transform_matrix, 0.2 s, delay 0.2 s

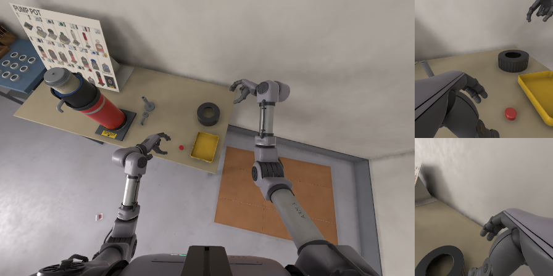R 672 -128 194, -4 56 -83, 98 17 7, 59, tips 15 10 124, 24 84 125, 5 85 125, -11 40 65, -27 38 59. L 428 225 76, 0 -46 -89, -100 4 -3, 59, tips 15 -10 124, 24 -84 125, 5 -84 125, -11 -40 66, -27 -38 60. Base. Camera 215 1 789, 35 1 -94, 2 -100 0
right matrix: -0.179 0.983 -0.038 0.672 0.810 0.169 0.561 -0.128 0.558 0.070 -0.827 0.194; gripper: 0.059; thumb: 0.015 0.010 0.124; index: 0.024 0.084 0.125; middle: 0.005 0.085 0.125; ring: -0.011 0.040 0.065; little: -0.027 0.038 0.059
left matrix: -0.049 -0.999 0.005 0.428 -0.885 0.042 -0.464 0.225 0.463 -0.027 -0.886 0.076; gripper: 0.059; thumb: 0.015 -0.010 0.124; index: 0.024 -0.084 0.125; middle: 0.005 -0.084 0.125; ring: -0.011 -0.040 0.066; little: -0.027 -0.038 0.060
base: 0.000 0.000 0.000

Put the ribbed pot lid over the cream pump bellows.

right matrix: -0.037 0.999 0.017 0.660 0.645 0.011 0.764 -0.103 0.763 0.039 -0.645 0.146; gripper: 0.060; thumb: 0.015 0.009 0.124; ring: -0.012 0.041 0.065; little: -0.027 0.038 0.058
left matrix: -0.008 -1.000 0.025 0.516 -0.770 -0.010 -0.638 0.174 0.638 -0.024 -0.770 0.093; gripper: 0.060; thumb: 0.015 -0.009 0.124; index: 0.024 -0.085 0.125; middle: 0.005 -0.085 0.125
